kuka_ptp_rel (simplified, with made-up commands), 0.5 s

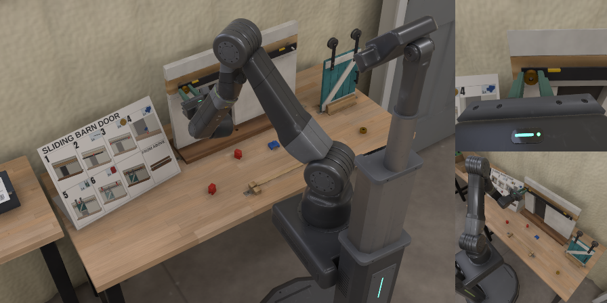R joints -35 47 103 35 -64 159, 630 197 300, 100 8 0, 8 -99 7, 25. Torso joints 485. Base. Camera -846 713 1430, 68 -30 -67, -44 -90 -4

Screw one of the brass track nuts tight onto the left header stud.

PTP_REL {A1 0.00, A2 0.30, A3 -0.08, A4 -0.19, A5 -0.47, A6 3.58}
GRIP(35.2)
